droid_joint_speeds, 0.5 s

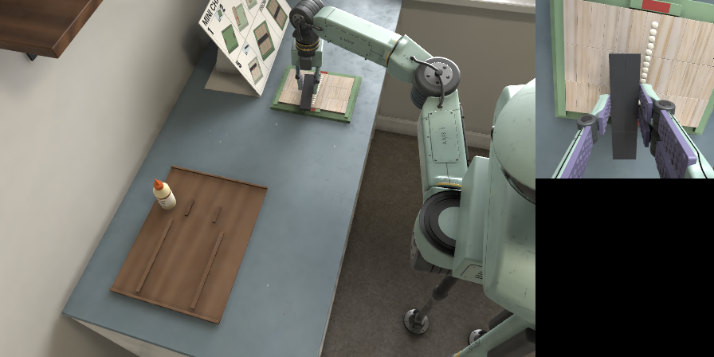R joints 84 103 -92 65 -77 94 63, 630 -487 70, 0 1 -100, -99 -15 0, 31. Torso joints 587. Base. Camera 383 414 1031, 23 -49 -84, -95 -30 -8

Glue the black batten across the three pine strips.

[0.00, -0.04, -0.05, -0.22, -0.03, -0.02, 0.02, 0.78, 0.000, 0.000, 0.000, 0.000]
